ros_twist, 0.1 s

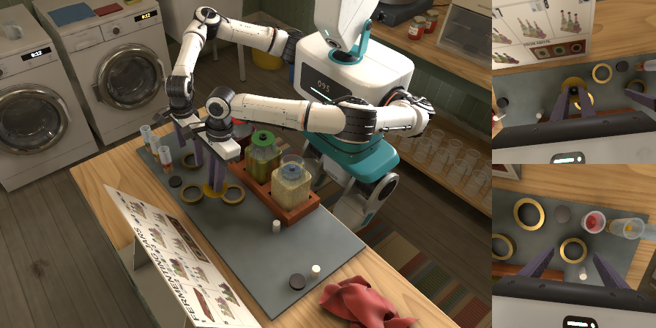R 514 -212 942, 0 0 -100, 1 -100 0, 99. L 563 19 1028, 18 0 -98, 0 -100 0, 21. Base. Camera 887 641 1824, -40 -57 -72, -80 60 -3

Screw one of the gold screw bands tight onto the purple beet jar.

right_twist: {linear: {x: 0.000, y: 0.000, z: 0.000}, angular: {x: 0.00, y: 0.00, z: 0.00}}
right_gripper: {position: 0.099}
left_twist: {linear: {x: -0.213, y: 0.122, z: 0.146}, angular: {x: 0.00, y: 0.00, z: 0.00}}
left_gripper: {position: 0.000}
cmd_vel: {linear: {x: 0.000, y: 0.000}, angular: {z: 0.00}}
